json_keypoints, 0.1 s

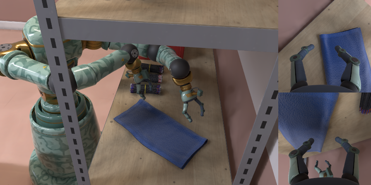R 391 221 725, 33 23 -92, -36 93 10, 40, tips 0 -26 96, 0 25 97. L 593 271 725, 59 -2 -81, -6 -100 -2, 40, tips 0 25 96, 0 -25 97. Camera 1021 -281 1341, -64 47 -61, 59 80 -1
{"right": {"points": [351.4, 193.0, 834.6, 401.5, 192.8, 721.5, 379.6, 248.5, 727.7], "thumb": [0.0, -26.0, 96.2], "index": [0.0, 25.2, 96.7]}, "left": {"points": [522.3, 273.5, 821.8, 591.3, 241.5, 724.4, 595.0, 300.9, 725.7], "thumb": [0.0, 25.5, 96.4], "index": [0.0, -25.0, 96.7]}}

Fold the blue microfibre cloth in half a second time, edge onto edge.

{"right": {"points": [379.7, 164.1, 841.6, 429.9, 174.8, 729.0, 395.1, 223.6, 734.2], "thumb": [0.0, -25.8, 96.2], "index": [0.0, 24.9, 96.7]}, "left": {"points": [507.9, 288.2, 832.4, 563.6, 244.3, 731.2, 581.6, 300.9, 734.0], "thumb": [0.0, 26.0, 96.2], "index": [0.0, -25.1, 96.6]}}
